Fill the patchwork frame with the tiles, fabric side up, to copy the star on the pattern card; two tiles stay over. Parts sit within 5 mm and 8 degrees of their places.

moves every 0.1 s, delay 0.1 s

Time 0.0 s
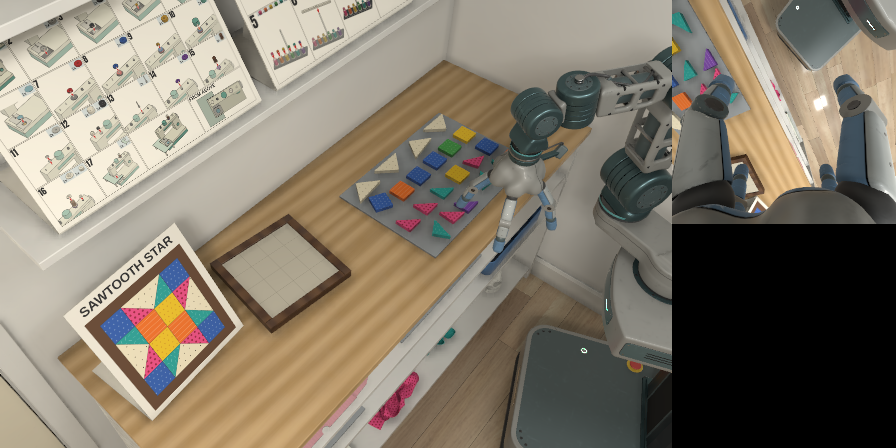C549 R587740467500600500467500406160t500407658i593500658m500593658r407500658e656671487

hold
B500500502
B500500508
B500500518
B501500527
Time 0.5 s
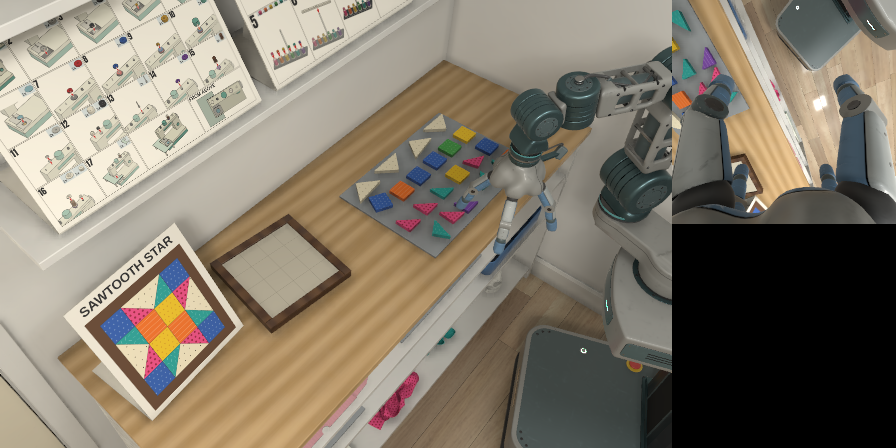C549 R587740465500600500468500405160t500407658i593500658m500593658r407500658e656671487

R500500499 B501500534
B501500541
B501500549
R500500499 B501500555
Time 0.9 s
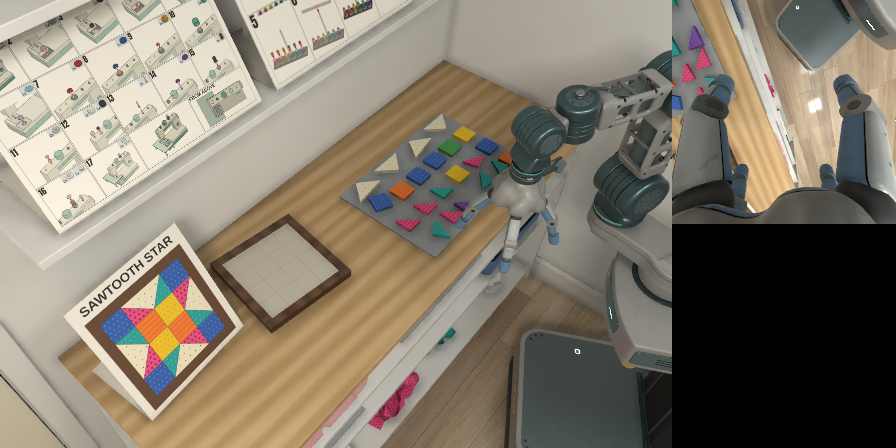C549 R585740453500600500479500402160t500407658i593500658m500593658r407500658e652671483

B501500560
B501500566
B501500571
B502500574
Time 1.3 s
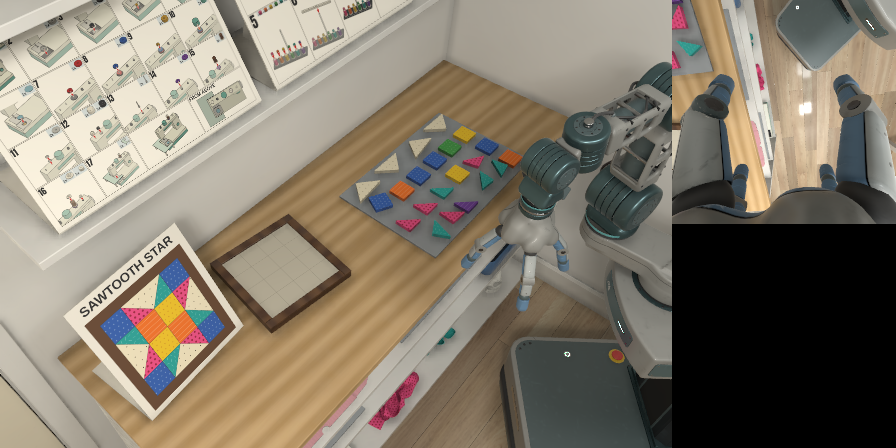C549 R586740431500600500499500400160t500407658i593500658m500593658r407500658e646671474

B502500577
B502500579
B502500580
B501500581
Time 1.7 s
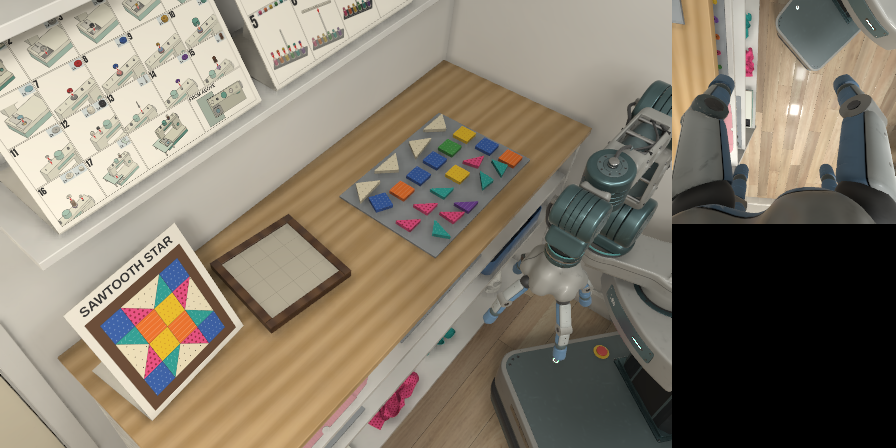C549 R592740405500600500522500403160t500407658i593500658m500593658r407500658e640671461

B501500581
B502500579
B502500576
B502500573
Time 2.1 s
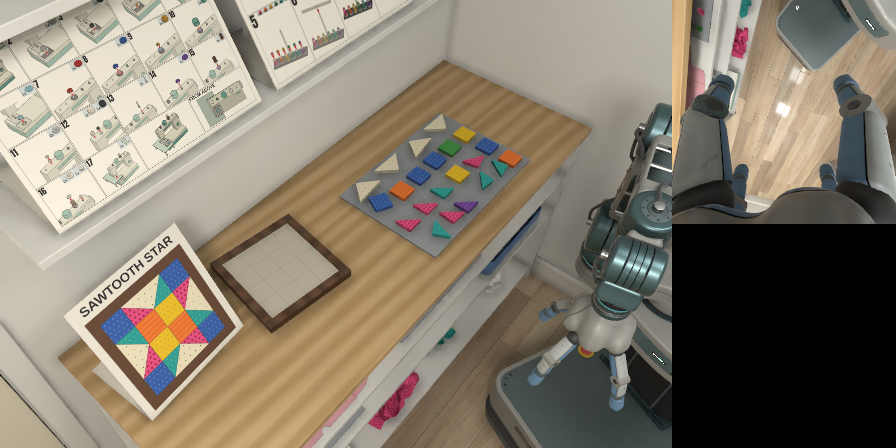C549 R605740381500600500546500411160t500407658i593500658m500593658r407500658e638671447

B501500568
B501500563
B501500558
B501500552
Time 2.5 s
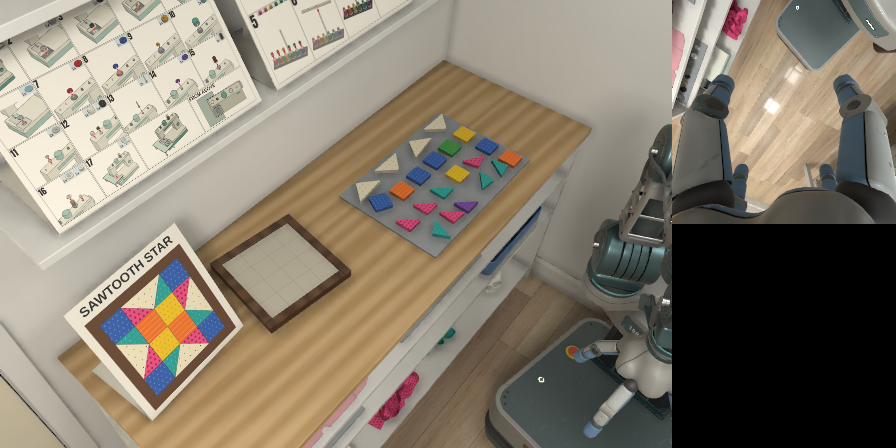C549 R621740364500600500563500422160t500407658i593500658m500593658r407500658e639671435

B501500545
B501500537
B501500529
B501500521
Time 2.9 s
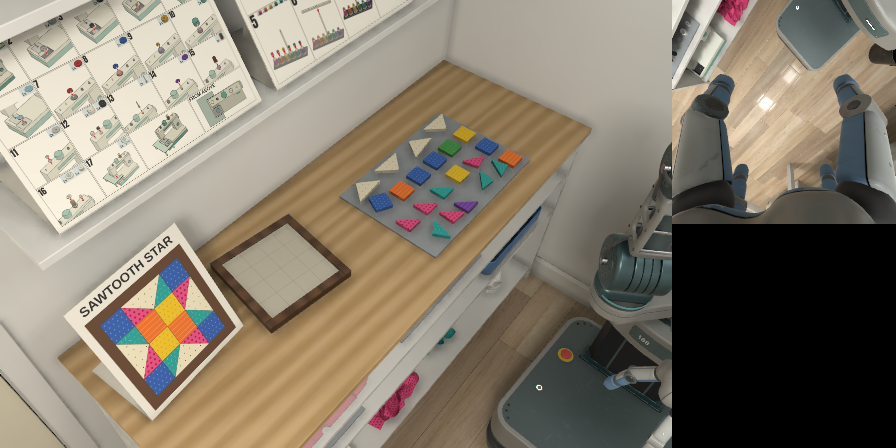C549 R632740355500600500573500431160t500407658i593500658m500593658r407500658e641671427

R499500500 B500500513
R499500501 B501500505
B510500501
R499500500 B524500499
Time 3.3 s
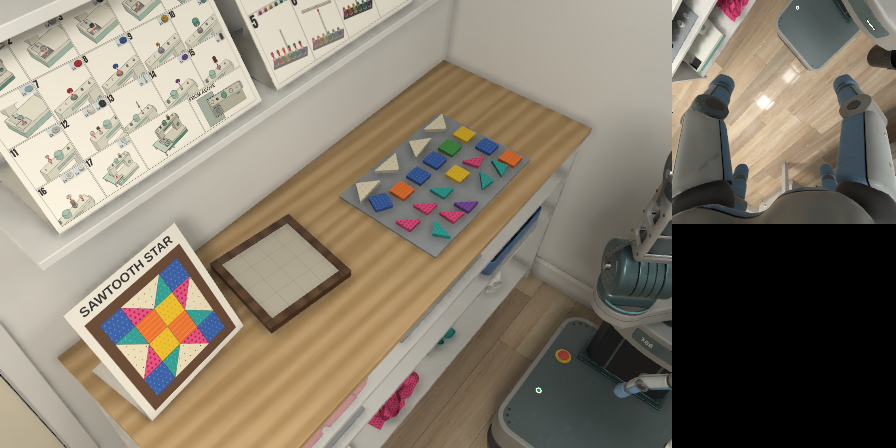C549 R635740353500600500575500434160t500407658i593500658m500593658r407500658e642671424

B533500499
B532500500
B521500500
B507500499
